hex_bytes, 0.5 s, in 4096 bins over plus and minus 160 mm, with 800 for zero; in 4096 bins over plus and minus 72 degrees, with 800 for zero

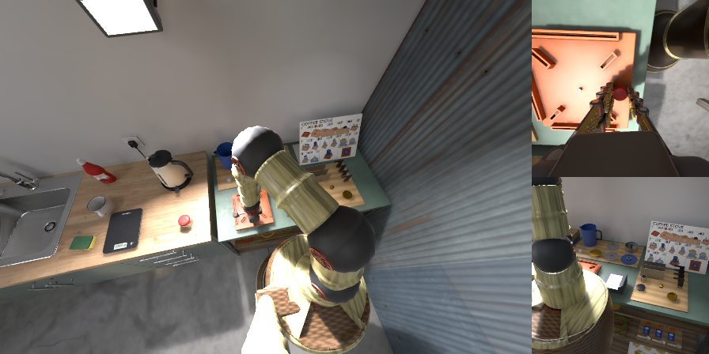R -63 987 287, 0 100 0, 29 0 -96, 28. Base. Camera 1895, 0 87 50, 100 0 0

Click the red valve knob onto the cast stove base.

80380384B800800800AD8800800800
